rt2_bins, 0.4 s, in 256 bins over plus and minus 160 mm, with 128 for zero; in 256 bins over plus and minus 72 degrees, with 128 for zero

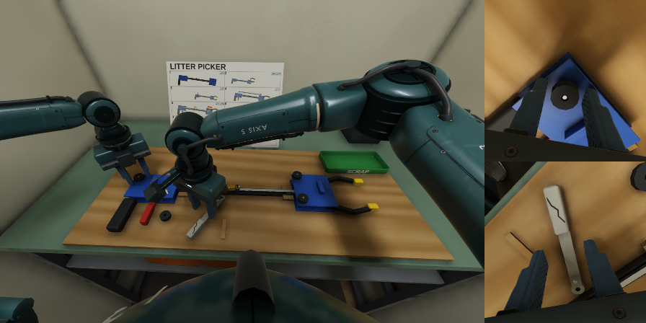R 348 106 62, -3 2 -100, 47 88 0, 38. L 448 317 58, 0 0 -100, 59 -81 0, 37. Base. Head 2 43. Camera 112 3 442, 73 3 -68, 4 -100 0

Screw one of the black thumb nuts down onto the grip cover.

0 128 128 128 128 128 128 166 128 128 128 127 128 173 255 128 128 128 128 128
